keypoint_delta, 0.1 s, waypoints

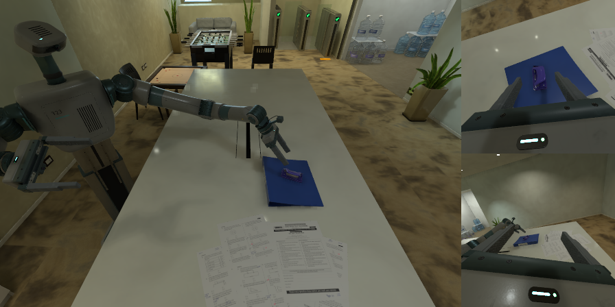R -438 411 452, 99 7 9, 6 36 -93, 128. L 257 698 789, 59 79 -20, -28 -3 -96, 90. Camera 842, -1 65 76, 100 2 0

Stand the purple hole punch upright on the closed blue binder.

R499500500501500499501500499 L479459507499500499500501499
